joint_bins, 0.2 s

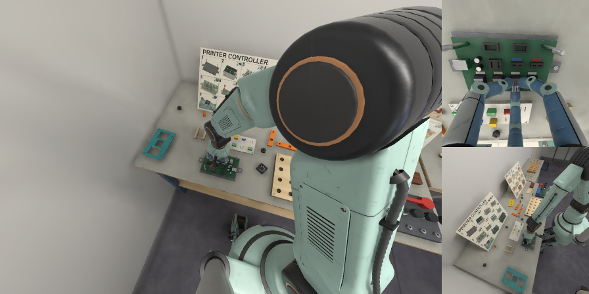R joints -45 28 120 -10 25 -8, 287 313 38, 2 4 -100, 47 88 5, 8, tips 0 -13 146, 11 7 146, -9 5 145. Torso joints 288. Base. Camera 31 226 670, 44 13 -89, 28 -96 0

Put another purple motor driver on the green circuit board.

128 124 129 129 131 127 0 128 128 128 128 128 128 128 128 128 128 128 128 128
